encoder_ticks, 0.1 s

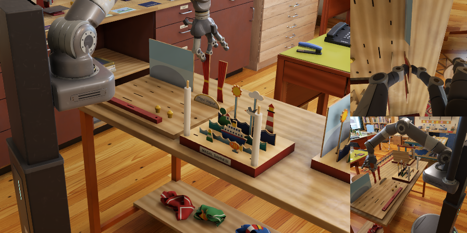R joints -28 53 -10 71 -6 58 -15, 724 267 208, 12 4 -99, 95 28 13, 0, tips 0 -11 175, 30 113 167, 0 10 177, -30 112 167. Torso joints 874. Base. Camera -412 -1423 917, 45 77 -44, 86 -50 0
1728,2648,1931,2855,1980,2713,1874,0,0,-11,175,30,113,167,0,10,177,-30,112,167,874,0,0,2048

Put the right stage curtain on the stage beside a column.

1728,2640,1930,2850,1974,2728,1870,0,0,18,158,30,105,172,0,-34,148,-30,104,172,874,0,0,2048
